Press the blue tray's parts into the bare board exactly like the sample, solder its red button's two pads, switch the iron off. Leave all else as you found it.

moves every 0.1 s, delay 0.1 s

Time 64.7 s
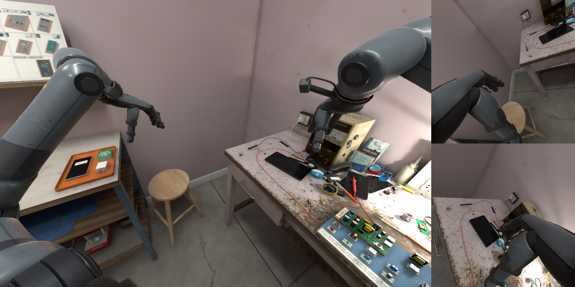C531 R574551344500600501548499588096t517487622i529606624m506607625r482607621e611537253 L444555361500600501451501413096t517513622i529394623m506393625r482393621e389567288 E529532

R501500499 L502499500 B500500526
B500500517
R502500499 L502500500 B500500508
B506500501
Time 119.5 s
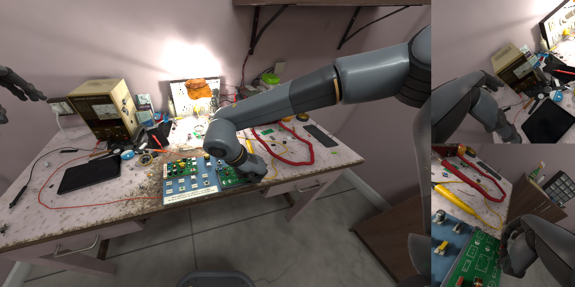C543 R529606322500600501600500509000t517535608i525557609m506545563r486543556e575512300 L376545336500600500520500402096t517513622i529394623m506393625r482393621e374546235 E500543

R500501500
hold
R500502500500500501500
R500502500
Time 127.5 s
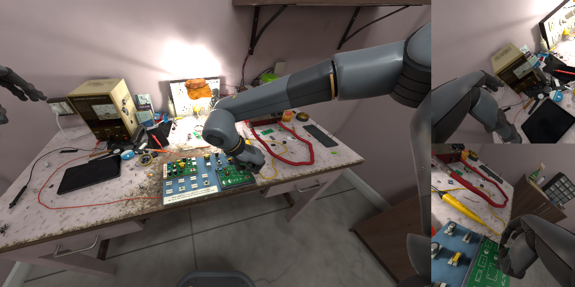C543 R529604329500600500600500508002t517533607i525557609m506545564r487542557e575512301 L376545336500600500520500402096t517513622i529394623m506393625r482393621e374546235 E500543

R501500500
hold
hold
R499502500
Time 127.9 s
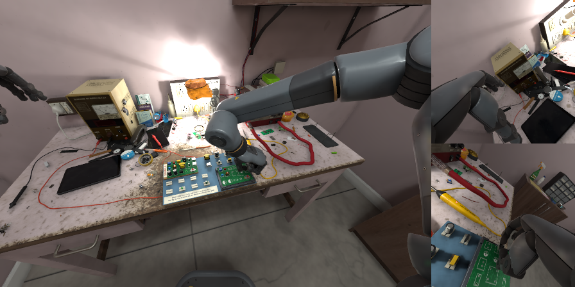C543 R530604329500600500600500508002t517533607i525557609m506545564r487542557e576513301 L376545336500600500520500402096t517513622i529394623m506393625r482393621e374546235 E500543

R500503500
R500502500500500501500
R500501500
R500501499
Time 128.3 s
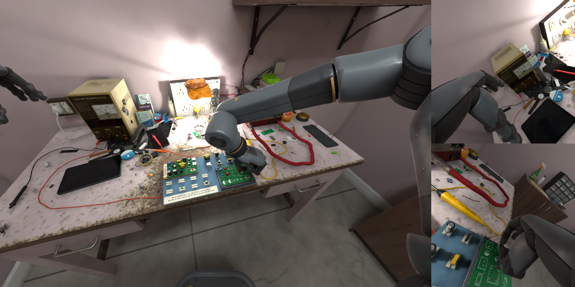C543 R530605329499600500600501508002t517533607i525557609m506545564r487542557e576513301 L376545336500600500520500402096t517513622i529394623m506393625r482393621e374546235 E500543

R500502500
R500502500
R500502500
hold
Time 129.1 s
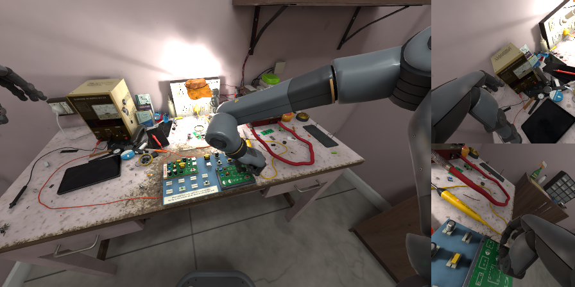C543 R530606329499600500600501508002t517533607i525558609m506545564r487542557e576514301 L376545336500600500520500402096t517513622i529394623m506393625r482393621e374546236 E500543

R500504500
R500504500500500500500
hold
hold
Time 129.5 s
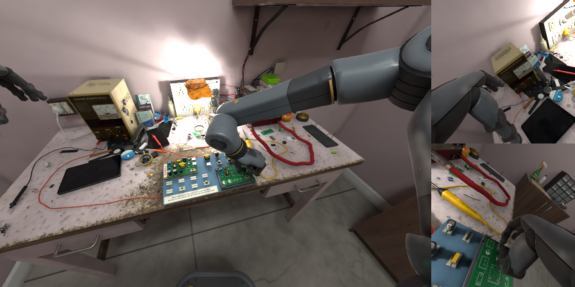C543 R530607329499600501600501508002t517533607i525558608m506545564r487542557e576514302 L376545336500600500520500402096t517513622i529394623m506393625r482393621e374546236 E500543

R500502500t501503499i500497499
R500501500500500500500t500500501i500499500
R500500500t500499500i500501500
Rt500498500i500502500
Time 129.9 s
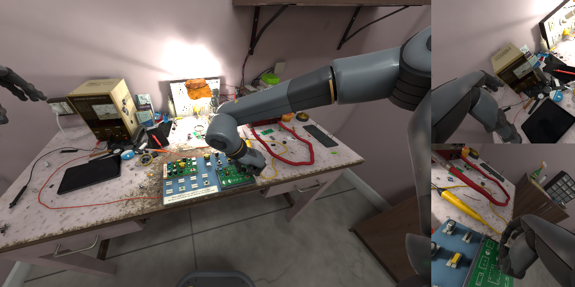C543 R530606329499600501600501508002t517533607i525558609m506545564r487542557e576514301 L376545336500600500520500402096t517513622i529394623m506393625r482393621e374546236 E500543

Rt500497500i500503500
Rt500498500i500504500m500499503r500499503
R500499499m500500506r500499505
R499498500m500500506r500499505
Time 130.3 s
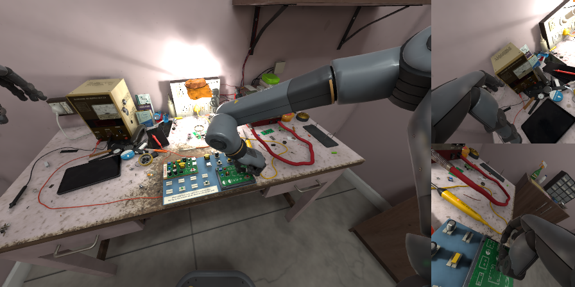C543 R530607329499600501600501508006t517531607i525561608m506544565r487541558e576514301 L376545336500600500520500402096t517513622i529394623m506393625r482393621e374546235 E500543

R495496505m500500506r500499506
R490494510m500500505r500499505
R482495517m500499504
R477498522m500499503r500500502
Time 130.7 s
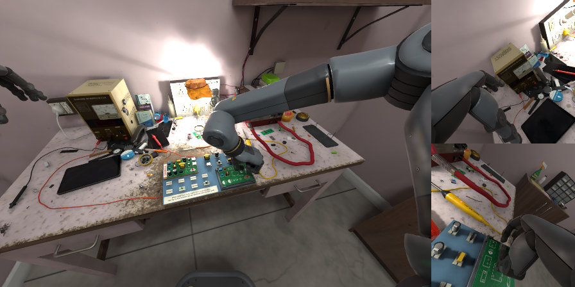C543 R526605332499600501600501508007t517530607i525562609m506544573r487540565e571514303 L376545336500600500520500402096t517513622i529394623m506393625r482393621e374546236 E500543

R476500523
R479502521501499499500m500500501
R485503515
R491503508
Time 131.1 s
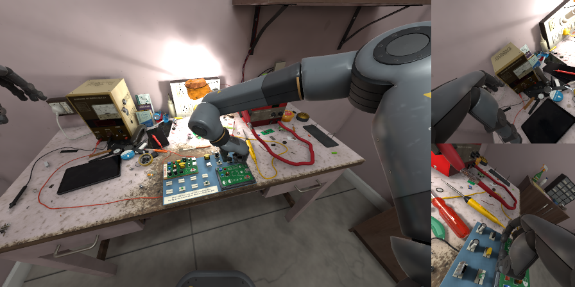C543 R518605340500600501600500509006t517530607i525562609m506543575r487540567e563517306 L376545335500600500520500402096t517513622i529394623m506393625r482393621e374546235 E500543

R496502504
hold
hold
hold
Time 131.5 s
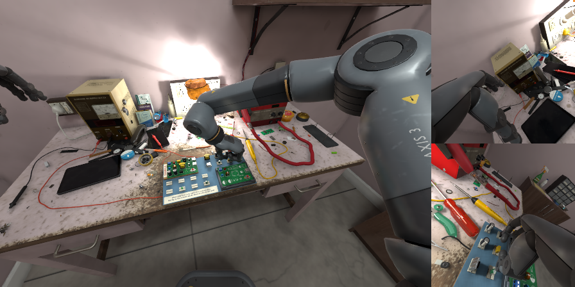C543 R515606343500600501600500509006t517530607i525562609m506544575r487540567e560519307 L376545336500600500520500402096t517513622i529394623m506393625r482393621e374546235 E500543

hold
R501504499
R501508499
R501507500
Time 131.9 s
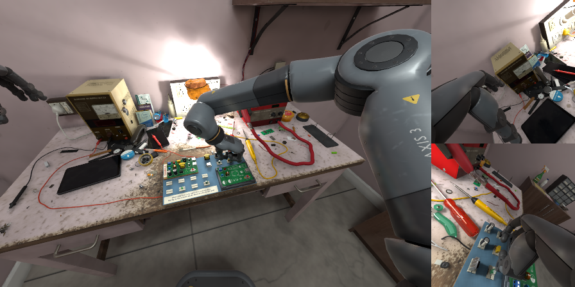C543 R515606343500600502600500509006t517530607i525562609m506544575r487540567e561519307 L376545336500600500520500402096t517513622i529394623m506393625r482393621e374546236 E500543

R501503501
R500501500
hold
Rt500505500i499496500
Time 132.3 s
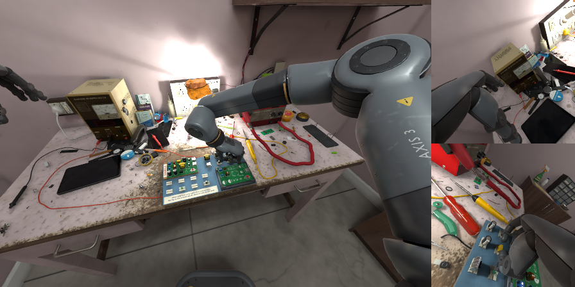C543 R515608343500600502600500509006t517530607i525562609m506544575r487540567e560520307 L376545336500600500520500402096t517513622i529394623m506393625r482393621e374546235 E500543

R500500500
Ri499496500
Rt500502500i499495500
Rt500499500i500498500
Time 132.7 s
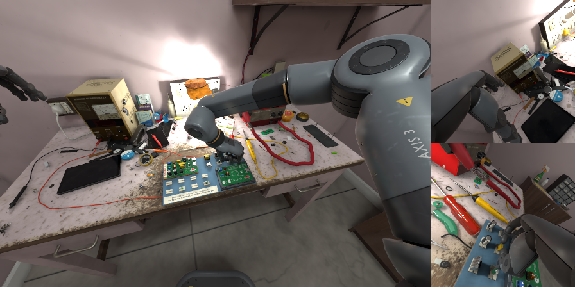C543 R515608343500600502600500509000t517535607i525558609m506544575r487540567e560520307 L376545336500600500520500402096t517513622i529394623m506393625r482393621e374546235 E500543

Ri500499499m500500499
Rt501503498i500498498m500500497r500500498
Rt501505497i500496497r500500497
Rt501505498m500500497
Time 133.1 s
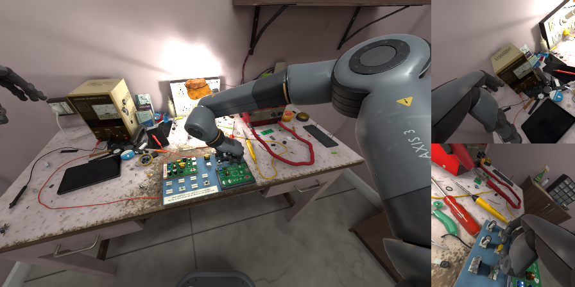C543 R515608343500600502600500509000t517534607i525557608m506544573r487540566e560520307 L376545336500600500520500402096t517513622i529394623m506393625r482393621e374546235 E500543

Rt501506498i499494498m500500497r500500497
Rm500500497r500500497
Rm500500497
Rm500500497r500500497
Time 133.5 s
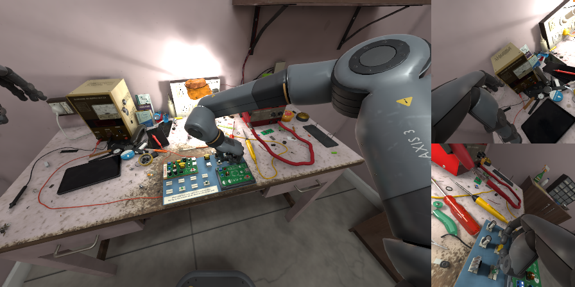C543 R515608343500600502600500509000t517534607i525557609m506544570r487540562e560520307 L376545336500600500520500402096t517513622i529394623m506393625r482393621e374546236 E500543

hold
Rm500500497r500501497
hold
hold
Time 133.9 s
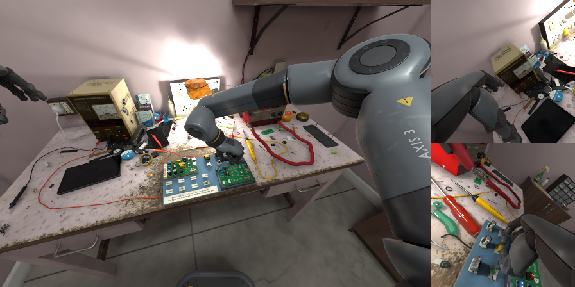C543 R515608343500600502600500509000t517534607i525557609m506544566r487541559e560520307 L376545336500600500520500402096t517513622i529394623m506393625r482393621e374546236 E500543

R500497500m500501498r500501498
R500493499
R500489493
R500487486
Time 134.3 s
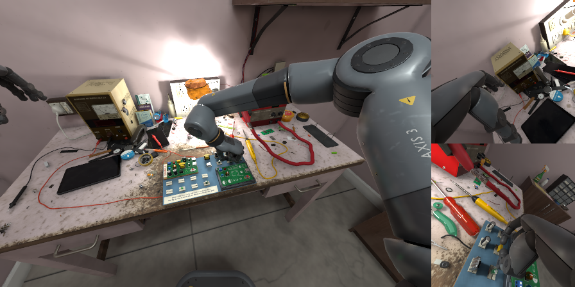C543 R515607343500600502600500509000t517534607i525557609m506545564r487542557e561519307 L376545335500600500520500402096t517513622i529394623m506393625r482393621e374546235 E500543

R499489478e504488494
R498493474e503489494
R499499480e502494497
R500503488
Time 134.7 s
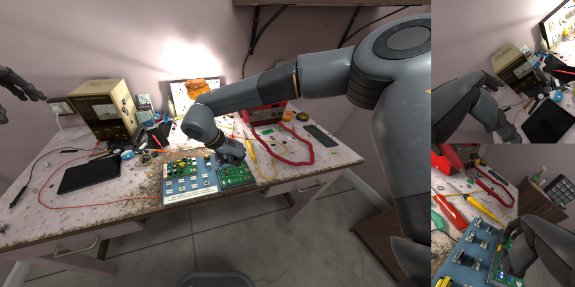C543 R515602334500600502600500509000t517534607i525557609m506545564r487542556e563515305 L376545336500600500520500402096t517513622i529394623m506393625r482393621e374546236 E500543

R500503495
hold
hold
R500502500500501501500
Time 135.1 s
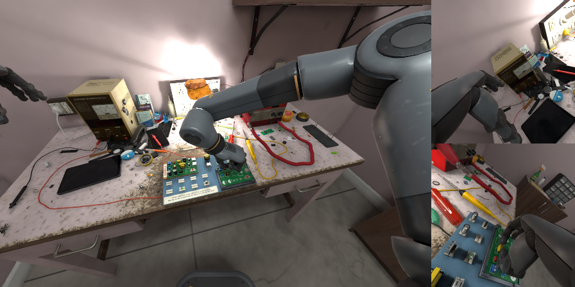C543 R515603331500600502600500509000t517534607i525557609m506545564r487542556e563514304 L376545336500600500520500402096t517513622i529394623m506393625r482393621e374546235 E500543

R500503500
R500503500
R500502500
hold
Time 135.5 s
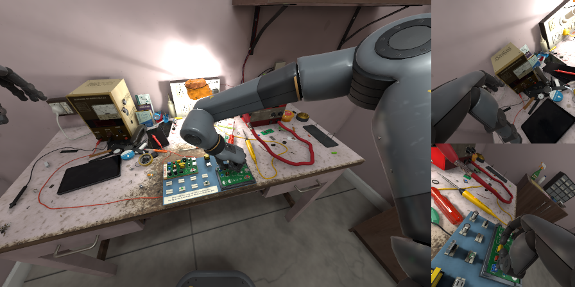C543 R515604331499600502600501508000t517534607i525557609m506545564r487542556e563515305 L376545336500600500520500402096t517513622i529394623m506393625r482393621e374546235 E500543

R500501500
R500502500
R501502500
hold
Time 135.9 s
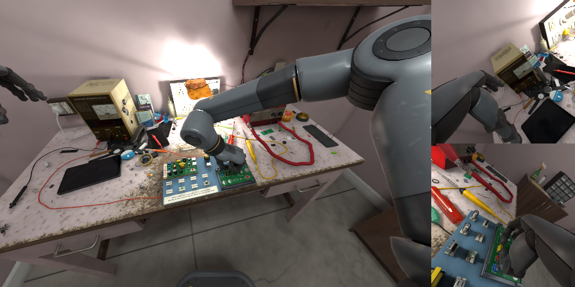C543 R515605331499600502600501508000t517534607i525557609m506545564r487542556e563515305 L376545336500600500520500402096t517513622i529394623m506393625r482393621e374546235 E500543

R500502500
R500501500
hold
hold
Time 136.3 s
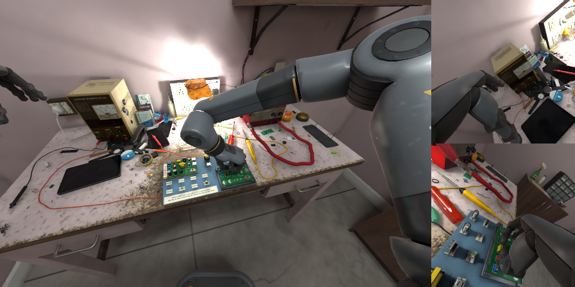C543 R515605331499600502600501508001t517534608i525557609m506545564r487542556e563515305 L376545336500600500520500402096t517513622i529394623m506393625r482393621e374546236 E500543

R500502500
hold
R500503499
R500504500
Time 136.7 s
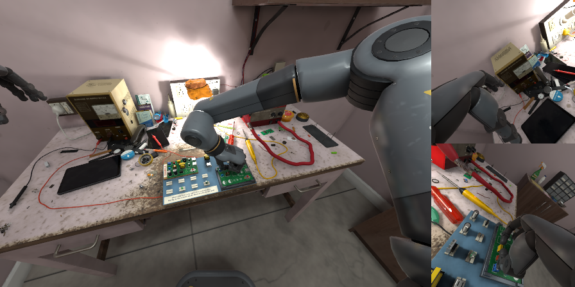C543 R515605331499600502600501508001t517534607i525557609m506545564r487542556e563516305 L376545336500600500520500402096t517513622i529394623m506393625r482393621e374546236 E500543

R500504500500500500500
hold
hold
R500502500t501503499i500497498
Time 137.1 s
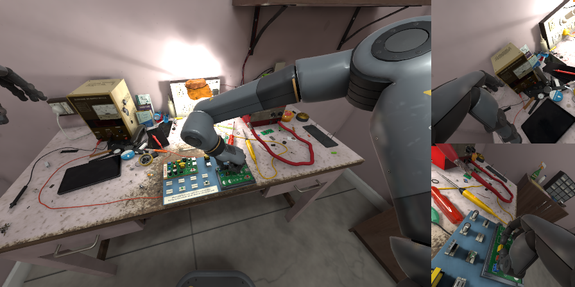C543 R515605331499600503600501508001t517534607i525557609m506545564r487542556e563516305 L376545336500600500520500402096t517513622i529394623m506393625r482393621e374546236 E500543

R500501500500500500500t500500501i500499500
R500500500t500499500i500501500
Rt500498500i500502500
Rt500497500i500503500
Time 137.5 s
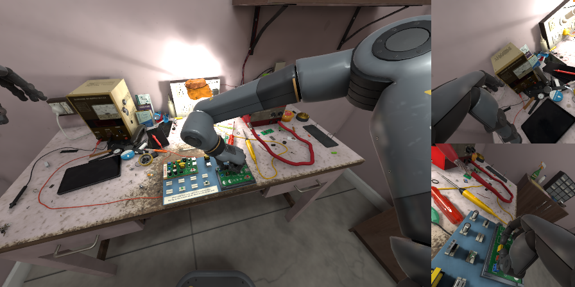C543 R515605331499600503600501508001t517534607i525557609m506545564r487542556e563515305 L376545336500600500520500402096t517513622i529394623m506393625r482393621e374546235 E500543

Ri500504500m500499503r500499503
R500499500m500499507r500499505
R499497501m500499507r500498506
R495495505m500500506r500499506
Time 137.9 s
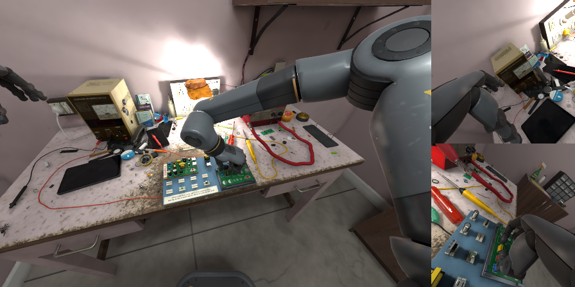C543 R515605331499600502600501508005t517531607i525561609m506544567r487541559e563515305 L376545336500600500520500402096t517513622i529394623m506393625r482393621e374546235 E500543

R489495510m500500505r500500505
R483498517499499499500
R479503520t501501500r500500502
R484506516t501503499i500498499
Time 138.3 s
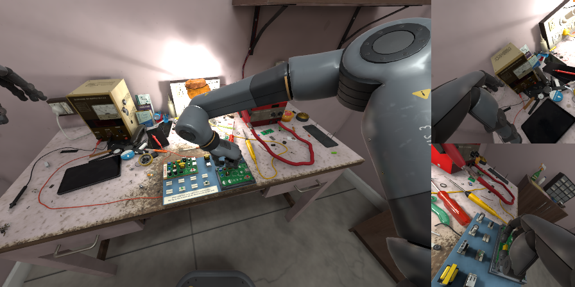C543 R510604335500600502600500509006t517530607i525562609m506543574r487540565e558517306 L376545336500600500520500402096t517513622i529394623m506393625r482393621e374546236 E500543

R491506509t501502500i500499500r500500501
R496504504i500498499
Rt500503499i500497499m500500498r500500498
Rt499500500i500500501m500500501r500500501
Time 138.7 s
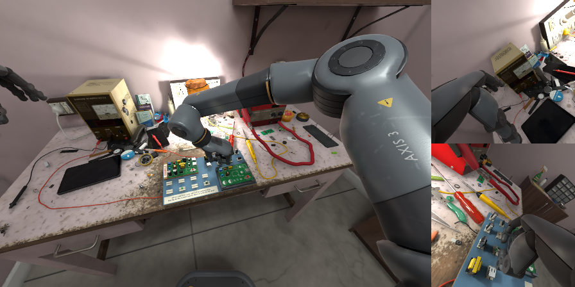C543 R505606340500600501600500509003t518533607i525560608m506544575r487540567e552520307 L376545336500600500520500402096t517513622i529394623m506393625r482393621e374546235 E500543

Ri500501501m500500501r500500501
Rt500499501r500500501
R501503500
R501507500
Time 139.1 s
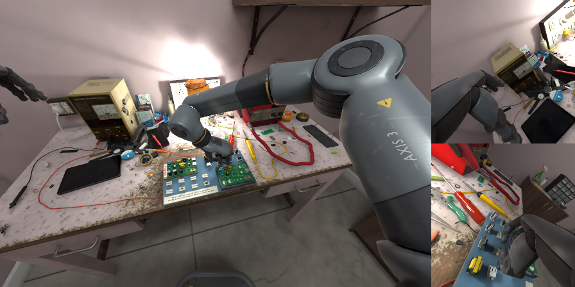C543 R505606340500600502600500509003t517533607i525560609m506543575r487540567e553520308 L376545336500600500520500402096t517513622i529394623m506393625r482393621e374546235 E500543

R500507500
R500504500
hold
hold
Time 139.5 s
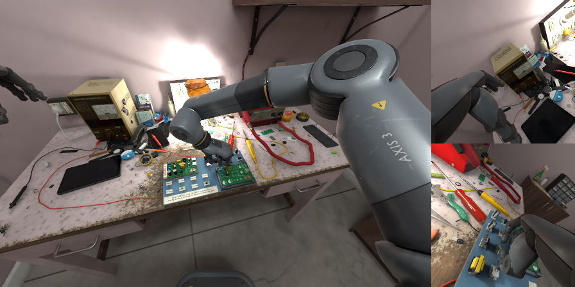C543 R505609340500600502600500509003t517533608i525560609m506544575r487540567e552522308 L376545336500600500520500402096t517513622i529394623m506393625r482393621e374546235 E500543

Rt500503500i500497500
Rt500505500i500495500
Rt500505500
Rt500504500i500495500
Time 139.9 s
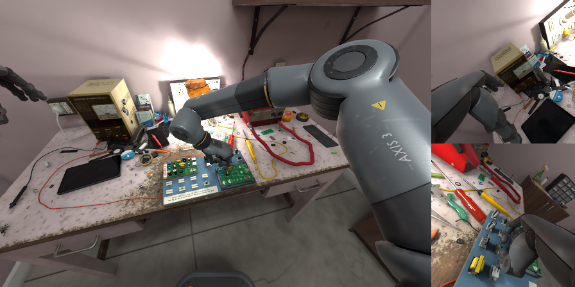C543 R505609340500600502600500509000t517536608i525557609m506544575r487540567e552522308 L376545336500600500520500402096t517513622i529394623m506393625r482393621e374546235 E500543

Rt500503500i500495500
Rt500499499i500499499
Rt501502498i500497498m500500499r500500499
Rt501505496i500496496m500500497r500500497
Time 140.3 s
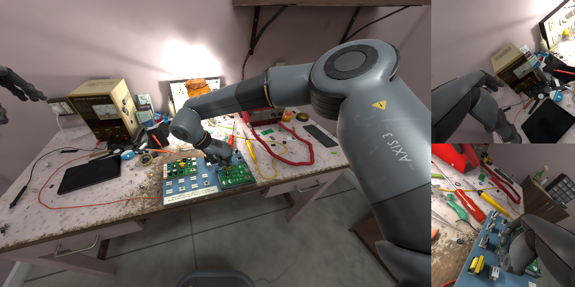C543 R505608340500600502600500509000t517537608i525555610m506544575r487540567e552521308 L376545336500600500520500402096t517513622i529394623m506393625r482393621e374546236 E500543

Rt501506497i500495497
Rt501507497i500494497m500500497r500500497
Rm500500497r500500497
Rm500500497r500500497
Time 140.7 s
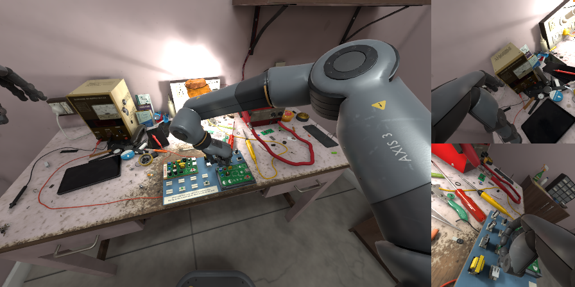C543 R505609340500600502600500509000t517537607i525555609m506544572r487540564e552522308 L376545336500600500520500402096t517513622i529394623m506393625r482393621e374546235 E500543

Rm500500497r500500497
hold
Rm500500497r500500497
hold
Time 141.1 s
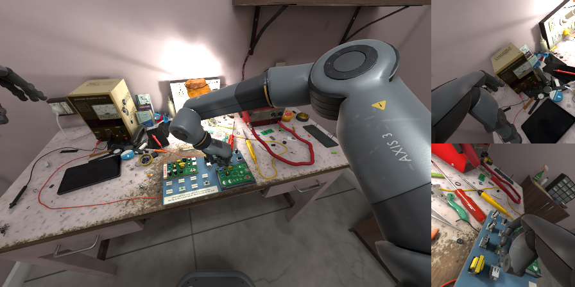C543 R505609340500600502600500509000t517537608i525555609m506544568r487540560e552522308 L376545336500600500520500402096t517513622i529394623m506393625r482393621e374546235 E500543

hold
R500497500m500500497r500501499
R501493499
R506488495
